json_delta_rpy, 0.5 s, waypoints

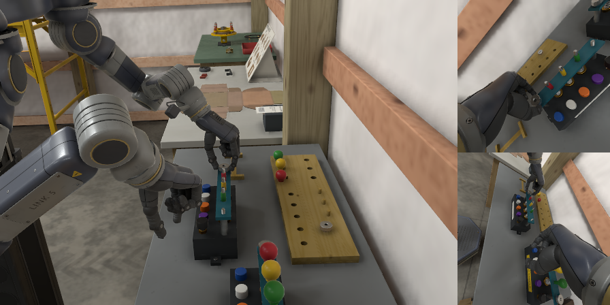R 365 -295 212, 0 0 -100, 46 89 0, 15, tips 15 25 124, 16 68 126, 6 43 74, -10 40 66, -22 39 60. L 443 71 126, 0 -1 -100, -97 26 0, 13, tips 15 -27 125, 15 -67 126, 6 -44 74, -10 -41 66, -21 -39 59. Base. Camera 482 -848 598, -2 90 -43, 100 1 -4

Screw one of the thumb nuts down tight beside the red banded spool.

{"right": {"position": {"x": 0.2, "y": -0.2, "z": -0.2}, "rotation": {"roll": 0.2, "pitch": 0.1, "yaw": -0.5}, "grip": 0.17, "thumb": {"thumb_x": 0.2, "thumb_y": -0.3, "thumb_z": 0.1}, "index": {"index_x": -0.1, "index_y": -0.7, "index_z": -0.1}, "middle": {"middle_x": -0.1, "middle_y": 0.0, "middle_z": -0.6}, "ring": {"ring_x": 0.0, "ring_y": 0.0, "ring_z": -0.2}, "little": {"little_x": 0.2, "little_y": 0.1, "little_z": 0.0}}, "left": {"position": {"x": 0.0, "y": 0.3, "z": -0.2}, "rotation": {"roll": 0.3, "pitch": 0.1, "yaw": -23.3}, "grip": 0.00, "thumb": {"thumb_x": 3.9, "thumb_y": -36.9, "thumb_z": -16.9}, "index": {"index_x": 7.0, "index_y": 36.7, "index_z": -17.3}, "middle": {"middle_x": 0.1, "middle_y": -0.1, "middle_z": -5.8}, "ring": {"ring_x": 0.0, "ring_y": 0.0, "ring_z": -5.2}, "little": {"little_x": 0.6, "little_y": -0.8, "little_z": -4.8}}, "base": {"forward": 0.0, "left": 0.1, "turn_left": 0.0}}
